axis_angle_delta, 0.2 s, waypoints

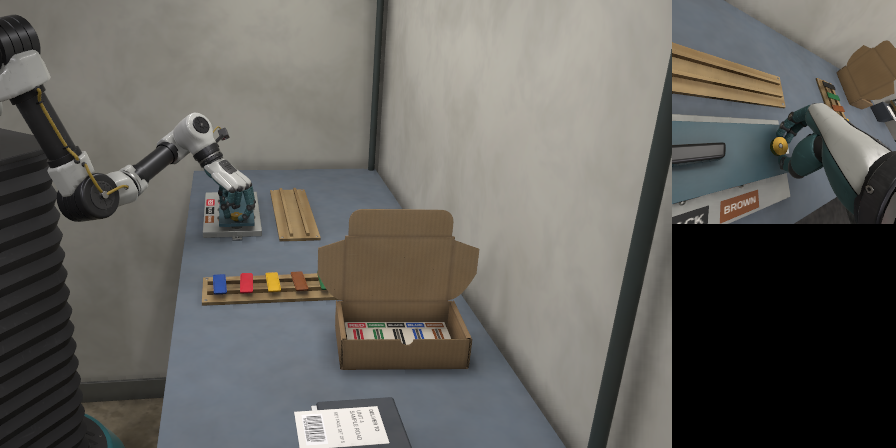R 400 -424 52, 0 0 -100, 7 -100 0, 22, tips 4 29 123, 24 67 125, 6 64 124, -9 41 57, -22 40 52. Base. Camera -861 -1353 652, 82 43 -37, 47 -88 3

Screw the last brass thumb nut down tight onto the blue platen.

position: 0.2 0.1 2.0; rotation: 0.40 -0.90 0.20 0.2; gripper: 5.1; thumb: 0.9 -1.7 0.1; index: 0.0 1.2 0.0; middle: 0.0 1.7 0.0; ring: -0.1 -0.1 0.6; little: 0.1 -0.1 0.5
base: 0.0 0.0 0.0
